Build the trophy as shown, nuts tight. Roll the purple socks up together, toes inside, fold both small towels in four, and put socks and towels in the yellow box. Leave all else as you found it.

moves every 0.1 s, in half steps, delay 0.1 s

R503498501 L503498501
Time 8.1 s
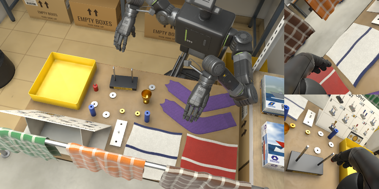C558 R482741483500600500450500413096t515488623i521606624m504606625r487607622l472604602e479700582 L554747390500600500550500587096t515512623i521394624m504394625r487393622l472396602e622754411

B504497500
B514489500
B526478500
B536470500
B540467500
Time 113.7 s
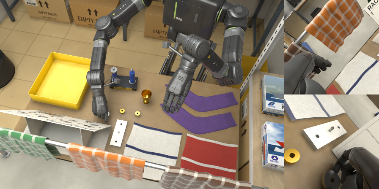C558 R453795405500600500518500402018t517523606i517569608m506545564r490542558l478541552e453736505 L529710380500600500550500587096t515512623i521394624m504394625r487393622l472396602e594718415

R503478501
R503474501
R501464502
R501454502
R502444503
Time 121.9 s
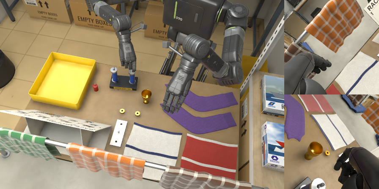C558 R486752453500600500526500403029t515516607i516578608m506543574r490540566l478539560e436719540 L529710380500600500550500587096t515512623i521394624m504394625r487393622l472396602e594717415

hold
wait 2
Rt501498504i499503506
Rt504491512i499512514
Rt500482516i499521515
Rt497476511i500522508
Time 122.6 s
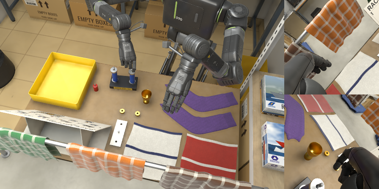C558 R486752453500600500526500403039t518511616i514587619m506543574r490540566l478539560e435719540 L529710380500600500550500587096t515512623i521394624m504394625r487393622l472396602e594717415

Rt499482504i501513502
Rt500490500i501506500
Rt500496499
hold
R502498499t499507501i500497501
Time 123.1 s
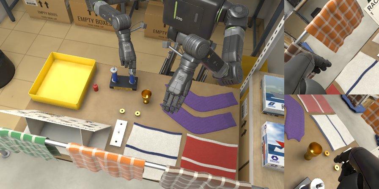C558 R486752453500600500526500403071t516488623i515605624m506543574r490540566l478539560e435719540 L529710380500600500550500587096t515512623i521394624m504394625r487393622l472396602e594717415

R501498490499502503500t500512501i500493501
R500500477499504503500t500517501i500488501
R498500462499506505500t500514500i500490500e505496462
R496502451500508507500t500513500i500494499
R498502445500510507500t500514500i500493499
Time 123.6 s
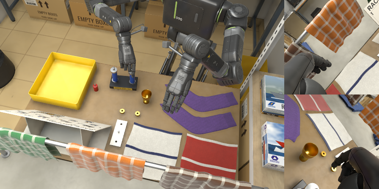C558 R485752448498600500523500403045t515507624i515591626m506543574r490540566l478539560e436719536 L529710380500600500550500587096t515512623i521394624m504394625r487393622l472396602e593718415

R497502444500510507500t500514500i500489500
R495502445498510508500t500511500i500488500
R495500445498510508500t500509500i500488500
R495502445499512510500t500506500i500488500
R497502444501512509500t500501500i500493500
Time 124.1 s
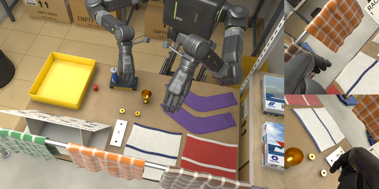C558 R483753433491600500515501401020t515524624i515575626m506543574r490540566l478539560e439719522 L529710380500600500550500587096t515512623i521394624m504394625r487393622l472396602e593718415

R497502444500510507500t500502500i500495500
R495502445498510508500i500496499
R493502446498510508500t501511497i501488497m500500498r500500498l500501498
R495502445498510508500t500502500i500497500m500501500r499500500l501500500
R495502445498510508500t501508498i501492498m500500499r500500498l501500499e528490453
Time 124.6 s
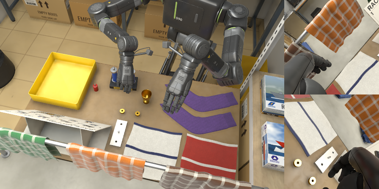C558 R482754419485599502505502400007t516531623i516563624m506543573r490540565l478539559e445719510 L529710380500600500550500587096t515512623i521394624m504394625r487393622l472396602e593718415

R495502445498510508500t499495501i499505501m500500501r500500501l500500501
R495502445498510508500i499504501
R495502445498510508500m500500501
R495502445498510508500
R493502446498510508500
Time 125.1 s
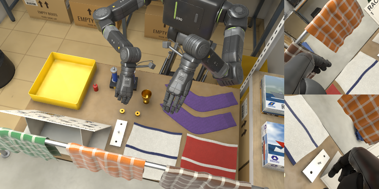C558 R480755405479598503496502400012t515528624i515566625m506544574r490540566l478539560e453717498 L529710380500600500550500587096t515512623i521394624m504394625r487393622l472396602e594718415

R494504448500510507500
R494508450500510507500
R494512455499508505500
R493516457497506507500
R491520461499506505500
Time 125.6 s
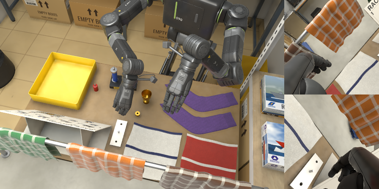C558 R478758392474596505488502401013t515527624i515566625m506544574r490540566l478539560e463716488 L529710380500600500550500587096t515512623i521394624m504394625r487393622l472396602e594718415

R491524466499506505500
R491528470
R492532475498504504500
R489538478
R490542483499502503500
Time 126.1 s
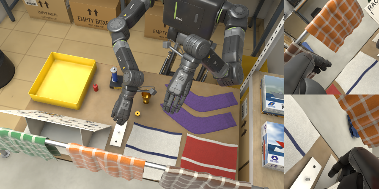C558 R475765383471595505484501401013t515527624i515566625m506544574r490540566l478539560e471718481 L529710380500600500550500587096t515512623i521394624m504394625r487393622l472396602e594718415

R487546487499502503500
R489548490e524516490
R489546493e521514492
R491540493
R493532497
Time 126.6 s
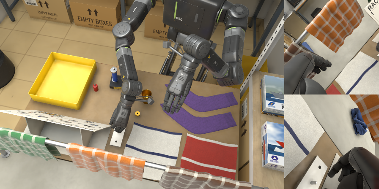C558 R473777379469595506483500401013t515527624i515566625m506544574r490540566l478539560e477722479 L529710380500600500550500587096t515512623i521394624m504394625r487393622l472396602e594717415

R495520499
R498508501
hold
hold
hold
hold
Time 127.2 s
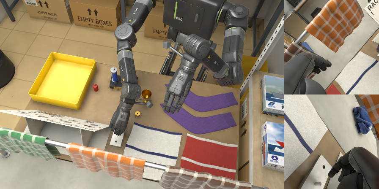C558 R472781379469595505483500401013t515527624i515566625m506544574r490540566l478539560e480725478 L529710380500600500550500587096t515512623i521394624m504394625r487393622l472396602e594717415

hold
R498498504
hold
hold
R500496504
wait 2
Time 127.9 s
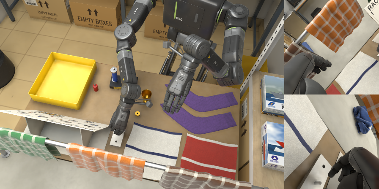C558 R471781379469595505483500401013t515527624i515566625m506544574r490540566l478539560e479725478 L529710380500600500550500587096t515512623i521394624m504394625r487393622l472396602e594717415

R499502503
R499508503
R500514504
R500518504
R499520503
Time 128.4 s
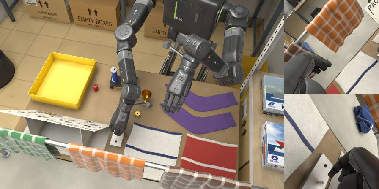C558 R471783379469595506483500401013t515527624i515566625m506544574r490540566l478539560e480726478 L529710380500600500550500587096t515512623i521394624m504394625r487393622l472396602e594717415

R499518503
R501514502
R501512502
R502508503
R500504504
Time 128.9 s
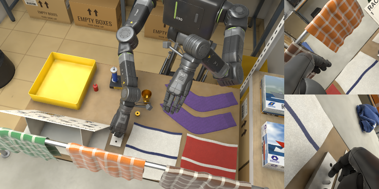C558 R471788379469595506483500401013t515527624i515566625m506544574r490540566l478539560e481728478 L529710380500600500550500587096t515512623i521394624m504394625r487393622l472396602e594717415

hold
hold
Rt500504500i500495500
hold
Ri500495500
Rt500503501i501494500
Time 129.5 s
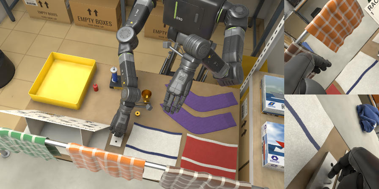C558 R471788379469595505483500401008t515530624i515563626m506544574r490540566l478539560e482728478 L529710380500600500550500587096t515512623i521394624m504394625r487393622l472396602e594717415

Ri501494500
Rt500504500i501493499
Rt500506500i501492500
Rt500506500
Rt500505500i501495500
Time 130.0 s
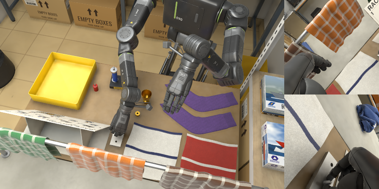C558 R471788379469595505483500401000t515535625i516556627m506544574r490540566l478539560e482728478 L529710380500600500550500587096t515512623i521394624m504394625r487393622l472396602e594718415

Rt501506498i502491497
Rt502516494i504480492m500500497r500500498l501500498
Rt503525488i505471486r500500497
Rt503528487i506470485m500500497r500500497l501500497
Rt503528487i506470485m500500497r500500497
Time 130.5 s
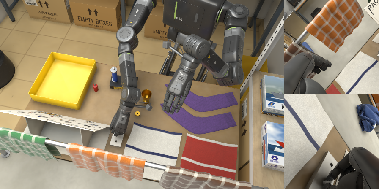C558 R471788379469595505483500401000t515538624i516554626m506544571r490540564l479539558e482728478 L529710380500600500550500587096t515512623i521394624m504394625r487393622l472396602e594718415

Rm500500497r500500497l501500497
Rm500500497r500500497
Rm500500497r500500497l500500498
Rm500500497r500501497l500500498
R502496503
R502492503m500500497r500501498l500501498
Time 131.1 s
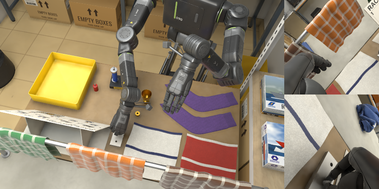C558 R471788379469595505483500401000t515538624i516553626m506544566r490540559l479539554e481728478 L529710380500600500550500587096t515512623i521394624m504394625r487393622l472396602e594717415

R502486503
R502480503
R502478503m500501499r499501499l500501499
R502478503
R502478503
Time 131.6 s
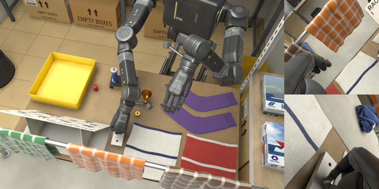C558 R472786379469595505483500401000t515538624i516553626m506544563r490541557l479541552e480727478 L529710380500600500550500587096t515512623i521394624m504394625r487393622l472396602e594717415

R502478503r500502499l500501499
R502480503
R502482503
R502484503
R502488503
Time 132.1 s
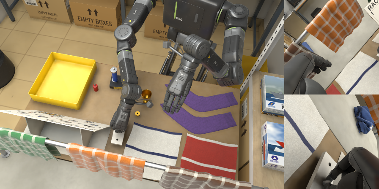C558 R472782379469595505483500401000t515538624i516553626m506545563r490543556l478542551e479726478 L529710380500600500550500587096t515512623i521394624m504394625r487393622l472396602e594717415

hold
hold
hold
R501492506
R503486510
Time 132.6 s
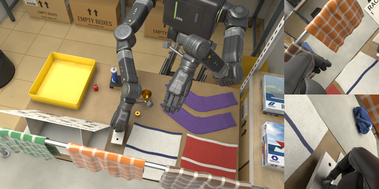C558 R472781379469595505483500401000t515538624i516553626m506545563r490543556l478542550e479725478 L529710380500600500550500587096t515512623i521394624m504394625r487393622l472396602e594717415

R504478514
R506472518
R504468523
R508462525e472482512
R509456530e469478514
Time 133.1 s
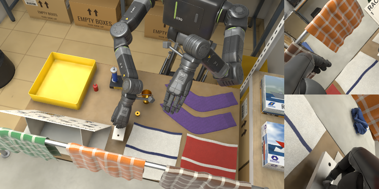C558 R473776383469595505483500401000t515538624i516553626m506545563r490543556l478542550e474724481 L529710380500600500550500587096t515512623i521394624m504394625r487393622l472396602e594718415

R511452533
R510454536502496499500
R508454537500492500500
R505458539500488500500
R505464539499486498500t505528487
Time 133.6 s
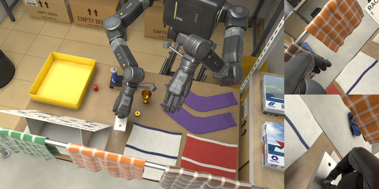C558 R476765391469595504487500401000t515538624i516553626m506545563r490543556l478542550e465720486 L529710380500600500550500587096t515512623i521394624m504394625r487393622l472396602e594718415

R503470540501480497500
R500474539502476499500
R499478540500474500500
R499478540499474498500
R499480540499474498500
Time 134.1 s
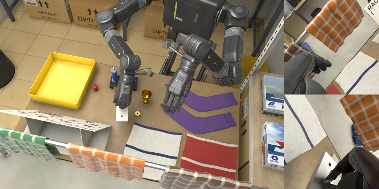C558 R476759400469595498505499400000t515538624i516553626m506545563r490543556l478542550e455718495 L529710380500600500550500587096t515512623i521394624m504394625r487393622l472396602e594718415

R500480539499474498500e468490540
R500480539499472498500
R500478539500472500500
R499480540500474500500
R500480539499474498500
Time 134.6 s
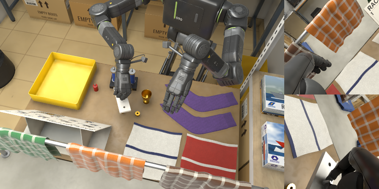C558 R476755409471595490529499404000t515538624i516553626m506545563r490543556l478542550e447716506 L529710380500600500550500587096t515512623i521394624m504394625r487393622l472396602e594717415

R500480539501474497500
R500480539501472497500
R499478540500472500500
R498478539500472500500
R500480539500474500500
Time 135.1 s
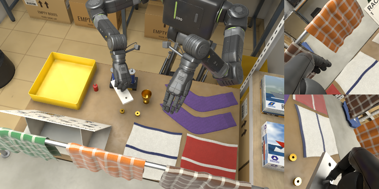C558 R475751419475595483550498413000t515538624i516553626m506545563r490543556l478542550e442716516 L529710380500600500550500587096t515512623i521394624m504394625r487393622l472396602e594718415

R500480539499474498500
R500480539499474498500
R498482539499472498500
R500484539499472498500
R500486539500472500500
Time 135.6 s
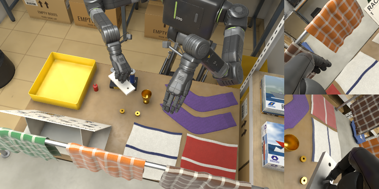C558 R475747428481595477569496427000t515538624i516553626m506545563r490543556l478542550e438715524 L529710380500600500550500587096t515512623i521394624m504394625r487393622l472396602e594718415

R500488539502474499500
R499492538502474499500
R502496538499472498500
R499496538499472498500e493498527
R500498539500474500500
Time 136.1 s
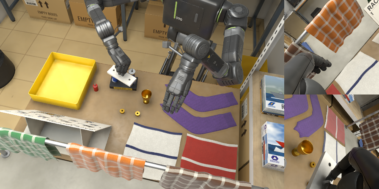C558 R475745437487595472584495446000t515538624i516553626m506545563r490543556l478542550e437716532 L529710380500600500550500587096t515512623i521394624m504394625r487393622l472396602e594718415

R499496538500474500500
R502496538500474500500
R499498538500474500500
R499498538499472498500
R501498537501472497500
